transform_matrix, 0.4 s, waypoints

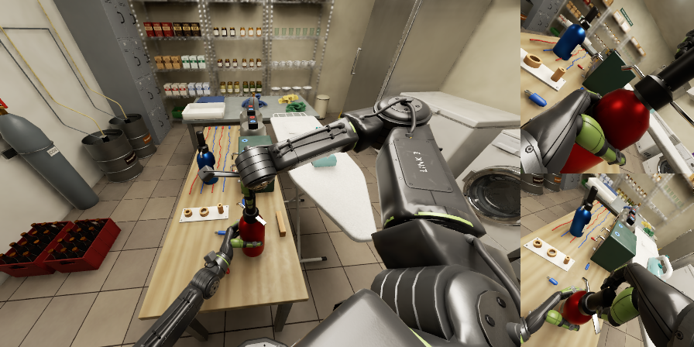R 428 -196 297, 0 1 -100, 89 -45 0, 27, tips 15 22 124, 24 64 125, 6 63 125, -10 42 56, -22 42 51. L 431 -201 117, -8 -99 -9, -100 8 -2, 94, tips 14 12 123, 21 -100 126, 5 -94 126, -13 -95 122, -27 -95 107. Base. Head -29 39. Camera 97 -44 692, 67 -38 -63, -49 -87 0
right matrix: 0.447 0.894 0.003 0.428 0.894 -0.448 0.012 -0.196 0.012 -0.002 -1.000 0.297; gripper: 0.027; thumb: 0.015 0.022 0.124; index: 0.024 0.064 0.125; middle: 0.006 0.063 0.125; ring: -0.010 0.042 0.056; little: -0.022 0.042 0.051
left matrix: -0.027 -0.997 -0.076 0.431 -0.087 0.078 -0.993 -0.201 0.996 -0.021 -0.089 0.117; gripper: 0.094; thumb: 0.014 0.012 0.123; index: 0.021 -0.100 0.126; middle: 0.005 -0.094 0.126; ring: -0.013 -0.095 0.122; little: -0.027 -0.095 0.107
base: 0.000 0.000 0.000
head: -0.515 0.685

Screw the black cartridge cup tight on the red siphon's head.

right matrix: 0.972 0.237 -0.002 0.427 0.237 -0.972 -0.002 -0.197 -0.002 0.001 -1.000 0.295; gripper: 0.012; thumb: 0.018 0.038 0.121; index: 0.023 0.057 0.123; middle: 0.005 0.053 0.122; ring: -0.011 0.042 0.056
left matrix: -0.014 -0.997 -0.076 0.431 -0.091 0.077 -0.993 -0.200 0.996 -0.007 -0.092 0.114; gripper: 0.079; thumb: 0.011 -0.019 0.126; index: 0.021 -0.090 0.128; middle: 0.004 -0.078 0.124; ring: -0.013 -0.092 0.123; little: -0.028 -0.092 0.109
base: 0.000 0.000 0.001
